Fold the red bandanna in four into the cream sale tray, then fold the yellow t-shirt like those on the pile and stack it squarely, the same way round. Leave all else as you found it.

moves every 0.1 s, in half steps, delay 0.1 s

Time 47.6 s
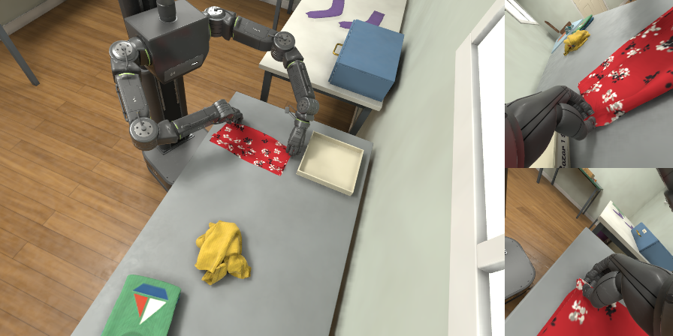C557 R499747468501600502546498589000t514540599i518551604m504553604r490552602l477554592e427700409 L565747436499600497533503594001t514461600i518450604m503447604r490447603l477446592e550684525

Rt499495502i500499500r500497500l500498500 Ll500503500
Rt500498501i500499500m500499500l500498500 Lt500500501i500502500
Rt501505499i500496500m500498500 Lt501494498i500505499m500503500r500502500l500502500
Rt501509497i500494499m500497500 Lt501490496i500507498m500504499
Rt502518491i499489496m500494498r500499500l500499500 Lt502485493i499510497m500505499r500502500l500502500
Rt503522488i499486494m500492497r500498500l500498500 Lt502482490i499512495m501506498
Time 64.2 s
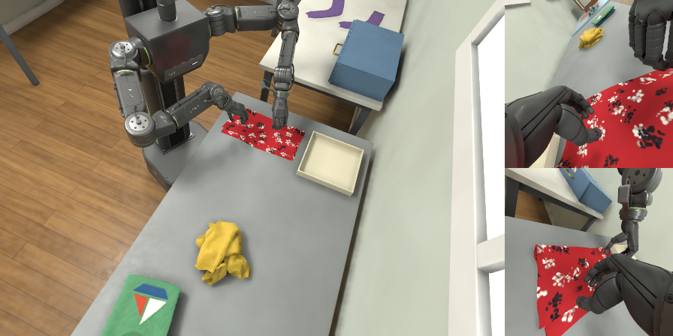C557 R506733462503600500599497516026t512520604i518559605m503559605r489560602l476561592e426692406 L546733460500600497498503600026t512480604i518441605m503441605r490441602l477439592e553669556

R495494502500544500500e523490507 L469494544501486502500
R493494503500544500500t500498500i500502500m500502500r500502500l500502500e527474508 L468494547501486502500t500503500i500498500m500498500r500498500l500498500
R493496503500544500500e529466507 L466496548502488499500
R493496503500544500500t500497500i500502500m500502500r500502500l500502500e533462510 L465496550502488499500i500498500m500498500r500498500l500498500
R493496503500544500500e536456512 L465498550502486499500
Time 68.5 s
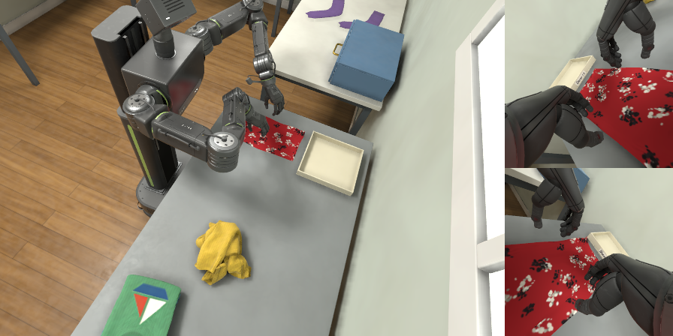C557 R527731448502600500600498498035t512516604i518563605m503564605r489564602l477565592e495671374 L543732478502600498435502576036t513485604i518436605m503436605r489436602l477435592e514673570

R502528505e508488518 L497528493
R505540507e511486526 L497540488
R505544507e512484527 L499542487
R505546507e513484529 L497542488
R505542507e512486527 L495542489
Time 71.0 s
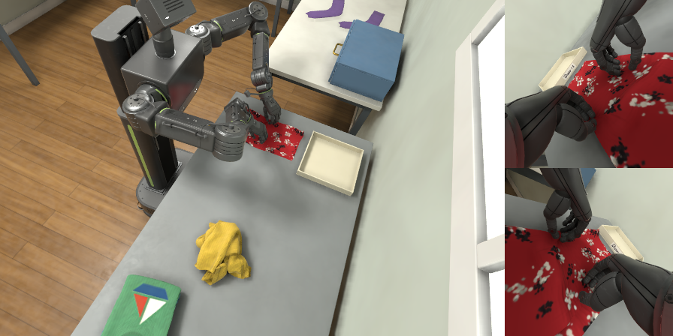C557 R529746450502600500600497498016t513528603i518556605m503557605r489558602l476559592e499670382 L543747475502600498435503576005t514465601i517450604m503446604r489448602l477447592e519678565

Rt500497502i500502501m500501501r500496500l501497500 Lt499510503i500496502
Rt501505499i500497499m500499499r500494500l501495500 Lt499508502
Rt501513497i500493498m500496499r500494500l500494500 Lt500507502i501497501
Rt501512496r500496500 Lt500507502
Rt502515494i500492497m500495498 Lt500502501i501500500r500504500l500504500
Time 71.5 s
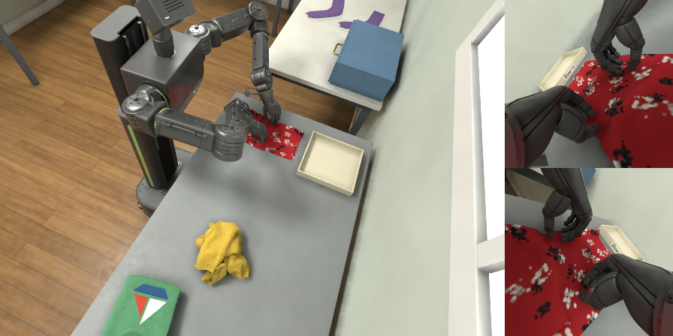C557 R529746450502600500600498498012t513530603i518553605m503556605r489553602l477554592e499670382 L543746475502600498435503576014t513473604i517447605m503445605r489445602l476443592e519678565

Rt502514494i499492497m500495498r500498500l500498500 Lt500494499i500505499m500502500r500506500l500506500
Rt501508497i500495498m500496499 L498504501t501487496i499509498m500503499
Rt500503499i500496499m500498500 Lt502483494i499510497m500505498
Rt499486505i500501502m500501502r500501500l500501500 Lt503479490i499512496m500507498r500502500l501502500
Rt499493504i500502501m500503502r500499500l500499500 Lt502484492r500502500
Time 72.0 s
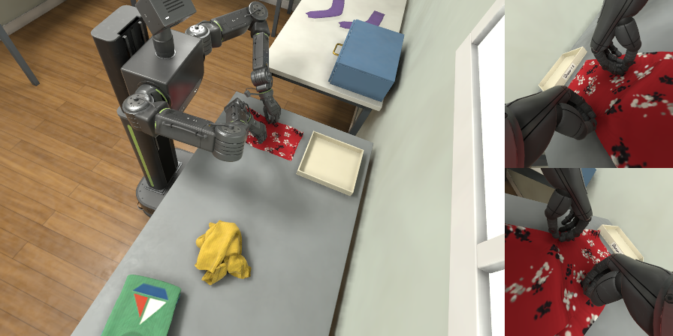C557 R529747450502600500600498498000t514542599i518549603m503549603r489550602l477551592e499670382 L543747475502600498435502576000t514463601i517453604m503448604r489451602l476449592e519678565

Rt499489504i500503502m500502502r500501500l500501500 Lt502486493l500502500
Rt500497502i500502501r500498500l500498500 Lt502488495i500509497r500502500l500502500
Rt500501500i500499500m500500501r500497500l500497500 Lt501490496i500508497r500502500l500502500
Rt501504499i500498500m500499500r500496500 Lt501494498i500506498m500501500r500502500l500502500
Rt501510496i500495498m500497499l501497500 Lt501488495i499509497m501503499
Rt502514494i500493497m500496498
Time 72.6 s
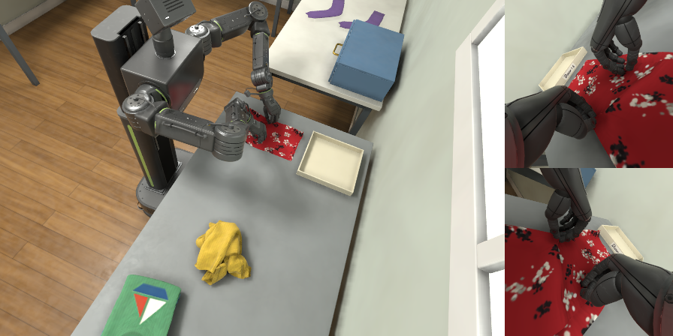C557 R529746450502600500600498498003t513534603i518549605m503550605r489548602l476549592e499670382 L543746476502600498435503576000t514462601i518452604m503451604r489454602l477452592e519678565

Rt503520490i499489495m500494498r500499500 Lt503480489i499514494m501506498r500501500
Rt504523486i499485493m500494497 Lt503476485i499517492m500507497l500501500
Rt500491504i500502501m500502502r500497500l500497500 Lt503475485
Rt500492505i500499501m500499502r500495500l500494500 Li499518492r500501500
Rt500493505r500494500 Lm500507497
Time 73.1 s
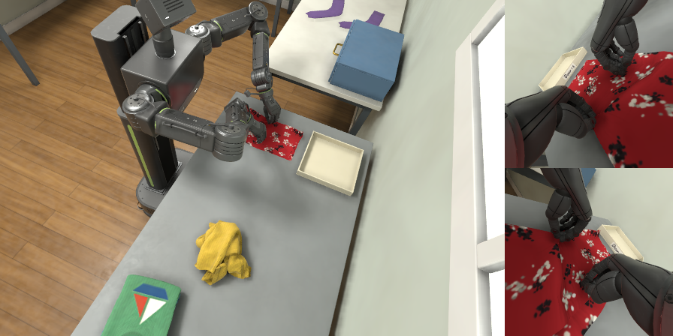C557 R529747450502600500600498498000t513545599i519547604m503546603r489546602l477547592e499670382 L543746475502600498435503576000t514461601i517452604m504453604r489455602l477453592e519678565

Rt500499502i499498501m500497501r500495500l500495499 Lr500501500l500501500
Rt500503500i500496500m500496500 Lt505476485i501520491
Rt500503500i500495500m500495500 Lr500501500
Ri500494500m500495500 Li501520491
Ri500494499m500495500
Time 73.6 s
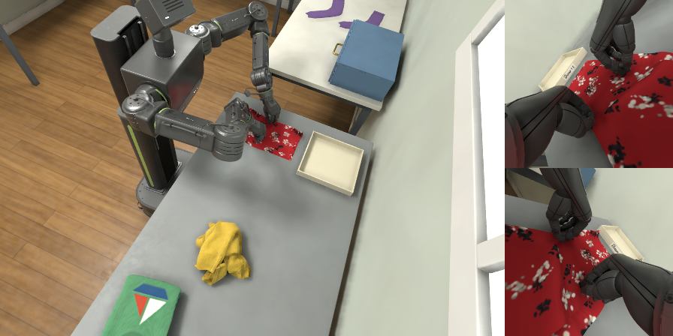C557 R529746450503600500600497498000t512538605i518546606m503543605r489539602l477540591e499670382 L543746475502600498435503576000t512460601i516452605m502453603r489456602l476455592e519678565

R497498499i499493498 L500496500
R497484499t502518493i498490496m501495497 L497482499l500501500
R497470497t504531485i497484493m501492495 L497468499m501507498
R497460499501500497500t507540476i497479489m502490493 L497458499497498499500t504476485
R499456498500500496500t507537477m502490494e493470494 L499456498497500497500i499521491r500501500
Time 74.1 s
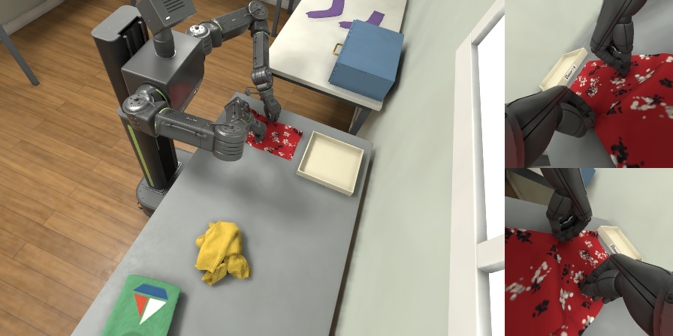C557 R529744450502600500600498498000t511540604i518543606m503540605r489539602l477540591e498669382 L543744475501600498435502576000t513460601i517451605m503455603r489457602l476455592e519677565

R501458497501500493500t507530480e492472492 L501458497496500495500t505477486l501501500
R503468497t502486505i499502501m500507503r500503500l500502500e493478494 L501468497i499522490m501504498r500502500
R501482497t502483506l500504500 Lt505478486m501505498l500502500
R499494498499500498500 Li497520490m501507497
R497498499t502489504i499498499 Lt505485490i499514493
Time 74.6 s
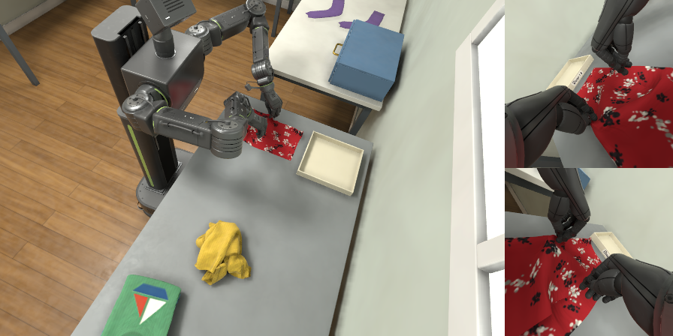C557 R530737450506600500600494498000t511551600i519542606m504534602r489540602l477541591e497664381 L543737475504600496435505576000t512451597i517459603m503454604r489458602l477457592e517675567

Rt501491504i500497498m499507503
Rt501489505i500499498m499508503
Rt500486505i501501498m498509504 Lm501508496
Rt500486505m498509504 Lr500499500l501498500
Rt500489504i501501498m498507503
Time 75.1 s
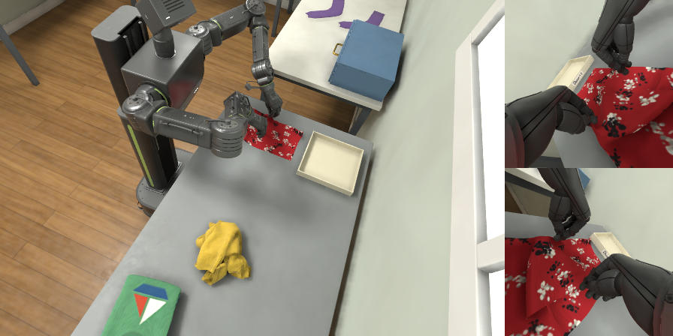C557 R530737450506600500600494498000t511550600i519540604m504535601r489542602l477544591e497663381 L543737475504600496435505576000t511450597i517462602m503455604r489459602l476458592e517675567

Rt499491504i501501499
R497496497t499491504i501500500r500501500 L501496497500502500500t505487492i500510494
R494488492501500502500t498487505i501502501m498508503r500504500l500503501 L513486490503510501500t503497499i501503497m501504498r500497500l499497500
R493480484500500504500t498484505i501505501m498509503r500505500l500504500 L525480482503518503500t501512506i502493500m501499500r500494500l499494500
R491478480501500506500t498477505i502513501m499516502r500509500l500508500e485474480 L533478477503522503500t500527509i503481502m501492501r500487500l500491500
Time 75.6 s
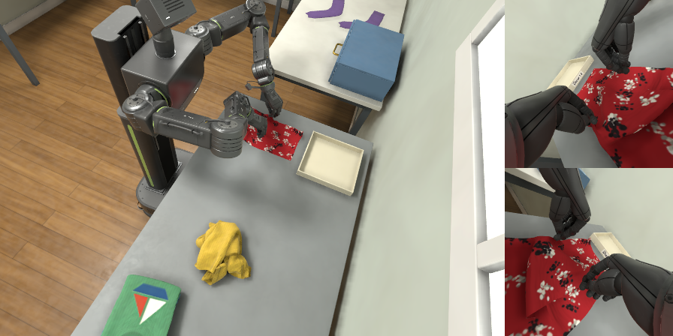C557 R530736450506600500600494498000t512548602i520539602m503538602r489543602l477544591e497663380 L544736475503600496436505577000t511451598i517462602m502455604r489458602l477455592e517675567

R491480480t498485504i502507501m500508502r500502500l500502500e485470487 L536482473503524503500t499522508i501488502m500496500r500494500l500495500
R491486484502500504500t498484504i502510502m500510502r500504500l500506500e488476492 L535488471503524501500t498527507i502485502m500491500r500492500l501493500
R492490486t499493501i500501501m501501501r501500500l500501500 L536494467500522500500t499519505i501494502m500497501r500499500l500497500
R493494488t500491500i500506502m501506501r500506500l500507500 L533500461499522498500t500512500i500492501m501493500r500494500l500493500
R493494488t501496499i499502501m501502500r500503500l500502500 L533504457499522498500t501503500i499498501m501498500r500498500l500497500
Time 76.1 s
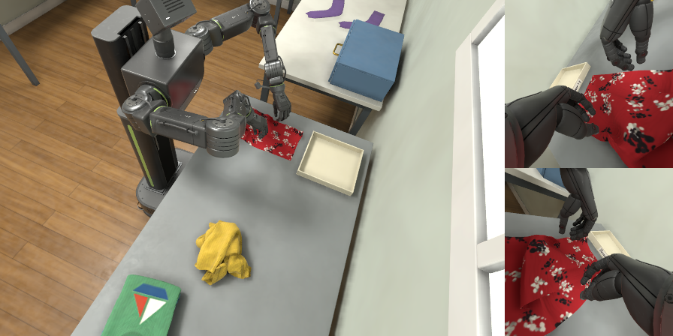C557 R528733446503600500600497498007t510531606i522550603m502551604r489549602l477551592e494658378 L551734470501600498449502586016t510475606i520445603m503447605r489446602l477445592e522671561

R493494490t501492499i498507501m500507500r500507500l500507500 L532508453500522500500t501507499i499493501m500493500r500493500l500493500
R493494490t501499499i499501500m500500501r500501500l500501500 L532510453500520500500t501501499i499499500m500499500r500499500l500498500
R493496490t501494500i499506501m500505501r500506500l500506500 L530510454500520500500t501506499i499495500m500494500r500494500l500494500
R494496492t501497500i498503501m500502501r500502500l500502500 L529510457499520498500t501502500i499499500m500498500r500498500l500498500e530502450
R494498492t501492500i498508501m500508500r500508500l500508500 L526512460499520498500t501505500i499495501m500494500r500494500l500494500e527502451
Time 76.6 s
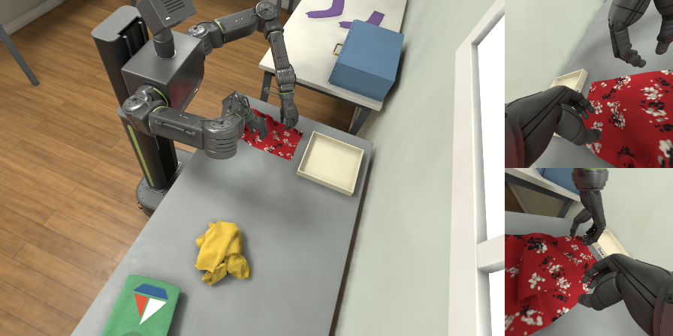C557 R527732444502600500600498498018t511524605i520555604m503555605r489555602l476557592e492657375 L558735460500600498463502593027t511481605i519440604m503442605r489441602l477439592e529670551

R495498493t501498499i498501500m500501500r500501500l500501500 L524516465499520498500t501502500i499498501m500497500r500497500l500497499
R495498493t501494499i499505500m500505500r500506500l500506500 L521520473499518498500t501504500i499496501m500496500r500496500l500496499
R495498493t501499500i500501500m501500500r500501500l501501500 L520524480499514498500
Rt501493500i500507500m500506500r500507500l501507500 L517534488m500498500l500498500
R496500495t500494500i500506500m500506500r500506500l500506500 L514538492500504500500
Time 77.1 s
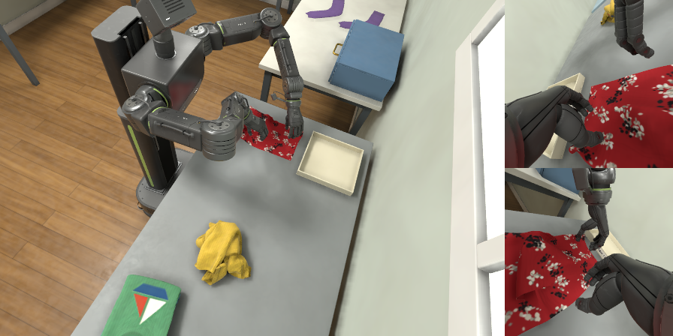C557 R527732443502600500600498498032t512517604i518562605m503562605r489562603l477564592e492657374 L564739454501600498476502597039t513486605i517435606m503435605r489435602l477433591e533672543

Rl500505500 L507534495
L501524497
L500514500
L500510500
L503506497500502500500
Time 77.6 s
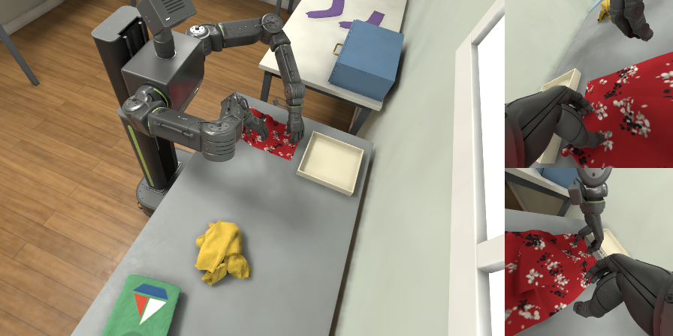C557 R526732442502600500600498498043t512511604i518567605m503568605r489568602l477570592e491657374 L566745453500600498478502598040t513487605i517434606m503434605r489434602l477432592e535676540

L508502492500504500500
L513500490500506500500
L515500489499508498500t499499499
L517500488499508498500
L516500486499508498500t499498499
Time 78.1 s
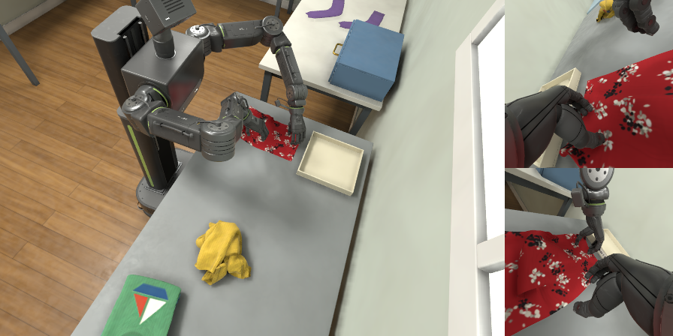C557 R526732442502600500600498498043t512511604i518567605m503568605r489568602l477570592e491657374 L568746451500600498481502598041t513488605i517434606m503434605r489434602l477432592e535677539

L517500488500508500500
L514500487500508500500t499499500
L515500489500508500500
L513500490500508500500
L511500491
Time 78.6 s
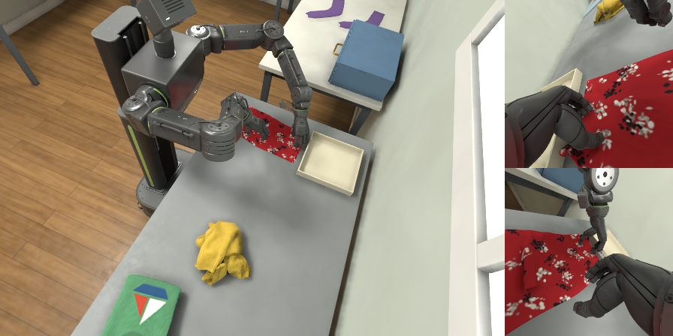C557 R526732442502600500600498498043t512511604i518567605m503568605r489568602l477570592e491657374 L571746449500600498486502599040t513487604i517434606m503434605r489434602l477432592e536680535

L508500492500504500500
hold
L501496497499502498500
L500488500t499500501e501488497
L498476501e499484503
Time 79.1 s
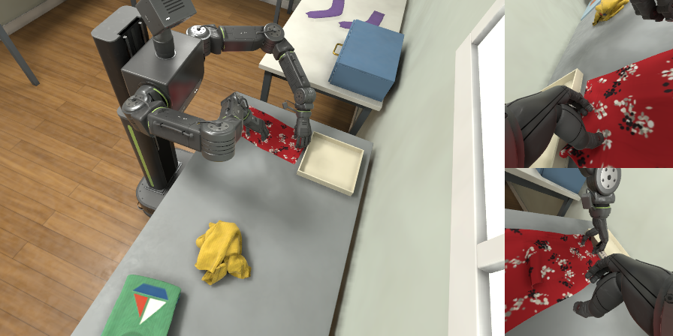C557 R526732442502600500600498498043t512511604i518567605m503568605r489568602l477570592e491657374 L573746448500600498490502599040t513487604i517434606m503434605r489434602l477432592e537681533

L495460502500498500500e501476506
L491454504t501500500
L493464503500498500500
hold
hold
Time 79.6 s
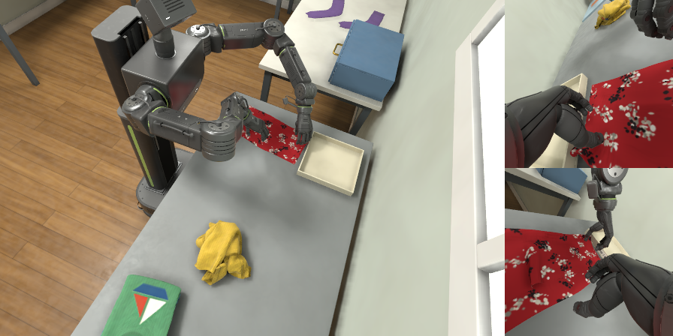C557 R526732442502600500600498498044t512511604i518567605m503568605r489568602l477570592e491657374 L573740448500600498489502599040t512487605i517434606m503434605r489434602l477432592e537677535

hold
hold
R504500498500504500500t500498500i500502500m500502500r500502500l500502500 L485492520502490499500t500502500i500498500m500498500r500497500l500498500
R507500497498506501500 L473486538502480499500
R512502497498508501500t500497500i500503500m500503500r500503500l500503500e504496509 L464484553500474500500t500504500i500496500m500496500r500496500l500497500
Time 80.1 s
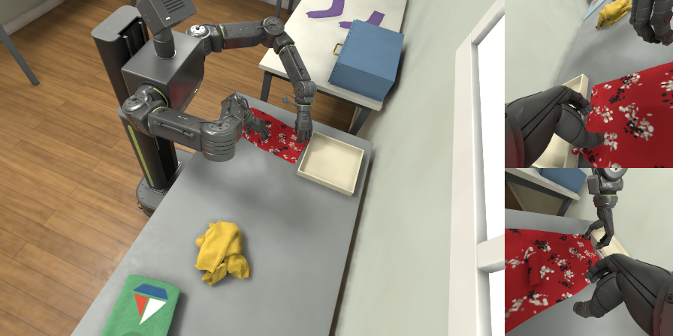C557 R527732442502600500600498497045t512511605i518568605m503568605r489569602l477571592e491657374 L572738450501600498486502599041t513488605i517434606m503434605r489433602l477431592e536676536

R512504497500510500500e505494511 L459486555500472500500t500502500i500498500m500498500r500498500
R512508497500510500500t500497500i500503500m500503500r500503500l500502500e506496515 L458492553500472500500t500505500i500496500m500496500r500496500l500498500
R512510497500510500500e508500514 L456494550501472502500t500503500i500498500m500498500r500498500l500497500
R513514499500510500500t500497500i500503500m500503500r500503500l501501500e510500517 L454496544501472502500t500505500i500496500m500495500r500496500
R513516499500510500500l500502500e510500524 L452498541501470502500t500503500m500497500l500497500
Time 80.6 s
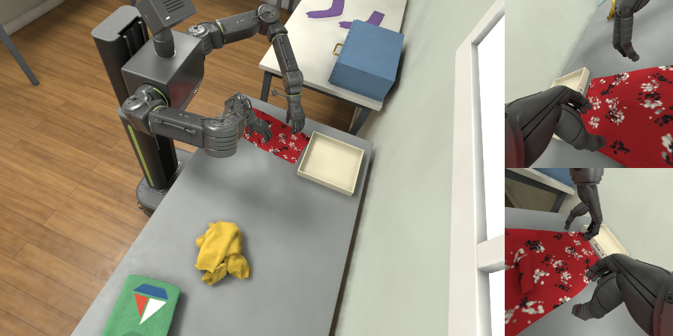C557 R530734441502600500600498491052t512507605i518572605m503572605r489573602l477574592e493657376 L564736461501600498467502594051t512492605i517429606m503429605r489429602l477427592e531670548

R512520503500512500500t500497500i500502500m500502500r500502500l500502499 L450506540502466499500t500503500i500497500m500497500r500497500
R513526505500514500500t500497500i500502500m500502500r500502500l500502499 L451516537500464500500t500503500i500497500m500497500r500497500
R514536507499516498500i500502500l500503499 L449526533500462500500l500498500
R513542510499516498500 L453534527500462500500e486524522
R508538508 L464532518500472500500
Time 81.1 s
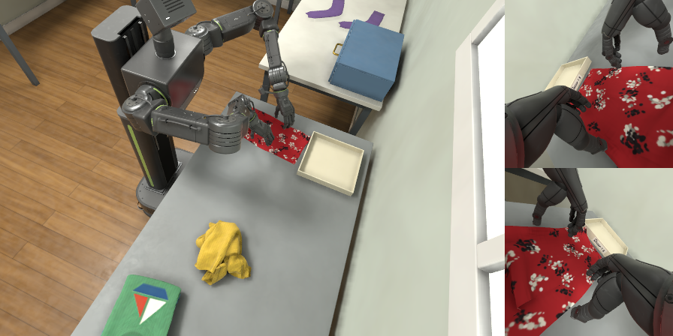C557 R533739442501600499598498481059t512504605i518575605m503575605r489575603l477575592e496659381 L554739469501600499445502583059t512497605i518425606m503424605r489424602l477424591e525671558

R503532503500506500500 L480528509l500499500
R500524500 L490522502
R497520499 L496520500
R497516499 L497516499
R497512499 L497512499
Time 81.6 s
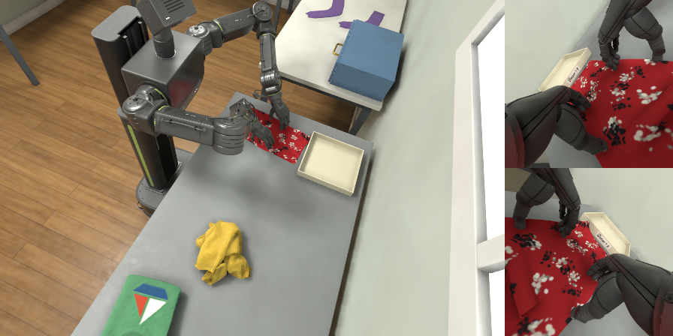C557 R534745443501600499597499477059t512503605i518575605m503575605r489576603l477578591e498664384 L551745471501600499437502578060t512497605i518425606m503424605r489424602l477423591e524675559

R497508499 Li500499500r500501500l500501500
L499502498t500495500i500501500m500502500r500505500l500504501
Lt501490500i500504500m500503500
Rt501502500i500498500m500498500r500498500l500498501 Lt501488500i500505500m500504500
Rt501505500m500499500r500494500l500494501 Lt501488500i500506500m500504500r500503500l500503500
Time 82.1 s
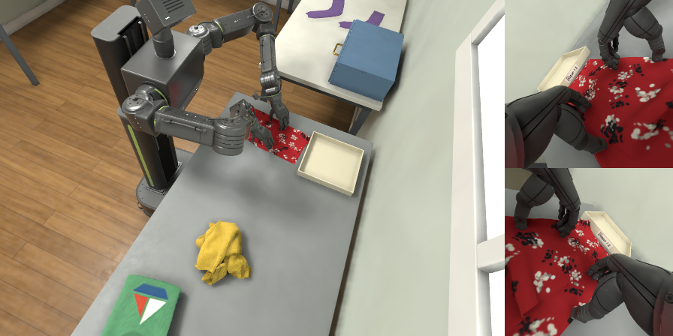C557 R534746443501600499597499477059t512503604i518575605m503575605r489576603l477578591e499665384 L551746471501600499437501578055t512494605i517427606m503426605r489428602l477426592e524675559

Rt501510500i500495500m500497500 Li500505500m500504500r500504500l500505500
Rt501514500i500494500m500496500r500495500l500495500 Lm500504500r500506500l500506500
Ri500494500m500495500 L499502498t500497500i500502500m500504500r500505500
Rt501512499i500495500m500495499r500496500l500497500 Lt500500499m500502500r500502500l500501500
Rt501507499i500496499m500495499r500495500l500495500 Lt500504500i500498500m500499500r500497500l500497500
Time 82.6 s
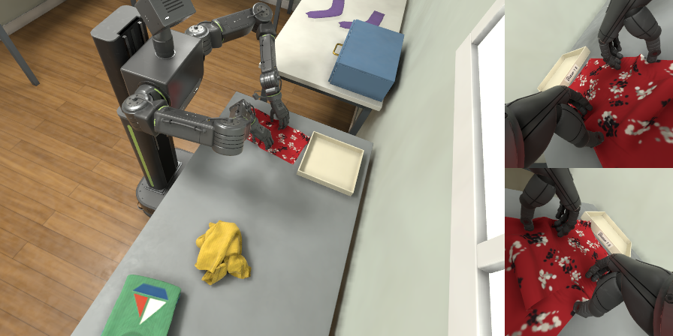C557 R534746443501600499597499477044t513513605i518568605m503571605r489569603l477570592e498665384 L551746471501600499437501578041t513486605i517432606m503432605r489435602l477433592e524675559

Ri500497500m500496500r500494500l500494500 Lt500506500i500496500m500496500r500494500l500495500
Rt500490500i500505500m500503500r500505500l500505500 Lt500506500r500494500l500497500
Rt499487501m500504501 Lt500507500l500497500
Rt499486500m500505500 Lt500506500
Rt500488500m500502500 Lt500505500
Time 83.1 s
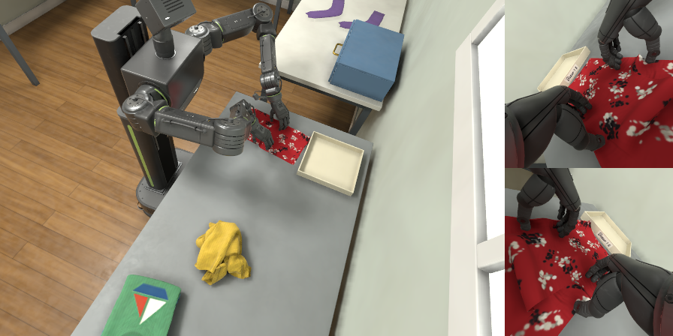C557 R534746443501600499597499477047t513511604i518570605m503570605r489570603l477572592e498665384 L551746471501600499437501578050t512491604i517429606m503429605r489428602l477428592e524675559

Lt500504500
Li500500499
Rt500501500i500498500m500498500r500498500l500498500 Lt500499500i500501499m500502500r500502500l500502500
Rt500504501m500499500r500495500l500495500 Lt501496500i500500499m500501500r500505500l500505500
Rt501510501i500496500m500498500r500494500l500495500 Lt501491500i500503500m500502500r500506500l500505500
Rt501515500i500494500m500497500l500496500 Lt501486499i500505500m500504499l500504500
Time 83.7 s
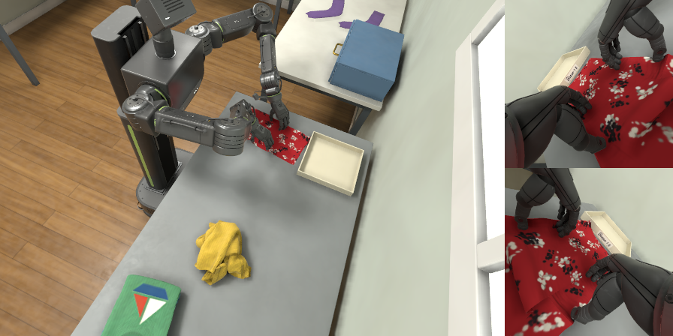C557 R534746443501600499597499477054t512503604i518570605m503571605r489570603l477571592e499665384 L551746471501600499437501578051t512494604i518430605m503430605r489430602l477429592e524675559

Ri500494500 Lt501486499i500506500r500503500
Rt501513499i500495500m500496500r500498500l500497500 Lt501488499i500506500m500505500r500504500l500503500
Rt500499500i500502500m500499500r500502500l500502500 Lt500494499i500505500m500505500r500505500l500505500
Rt500499500i500499500r500499500l500499500 Lr500505500l500506500
Ri500502500m500498500r500500499l500501500 Lt500499500i500503500m500504500r500505500l500506500
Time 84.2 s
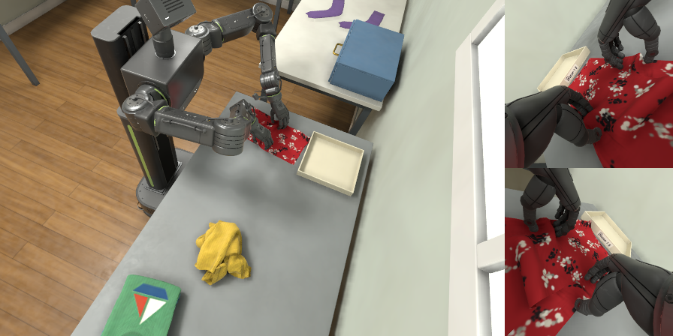C557 R534746443501600499597499477037t513515604i518563605m503567605r489565603l477566592e498665384 L551746471501600499437501578030t513479603i517437605m503435605r489437603l477435592e524676559

Rm500499500r500497500l500497500 Lt500500501l500503500
Rt500504500i500498500r500495500l500495500 Lt500503501i500500501m500501500r500500499l500499500
Rt500509499i500495499m500499500 Lt499505501m500499501r500497500l500496500
Rt501512498i500493499m500498499 Lt499506501i500498500r500496500l500495500
Rt501511498i500494499m500497499r500498500l500498500 Lt500506501
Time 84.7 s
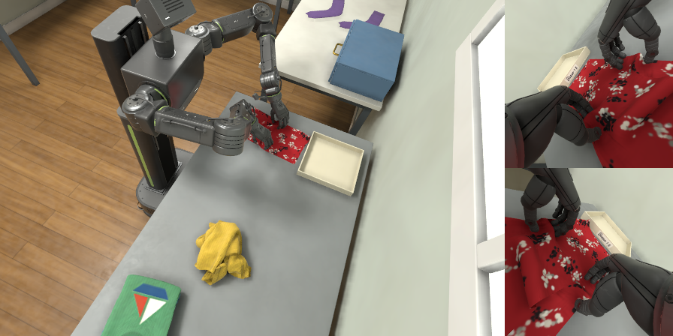C557 R534746443501600499597499477035t513516604i518563605m503566605r489561602l477563592e498665384 L551746471501600499437502578028t513479604i517439606m503439605r489440602l477438592e524676559

Ri500496500m500496500r500497500l500497500 Lt500506501i500498500r500498500
Rt500501500i500498500 Lm500499500
Rt499498502r500497500l500497500 Lt500506500
Lt500501500i500502500m500502500r500502500l500501500
Rt499497501i500501500r500499500l500499500 Lt500495499i500503499r500507500l500507500
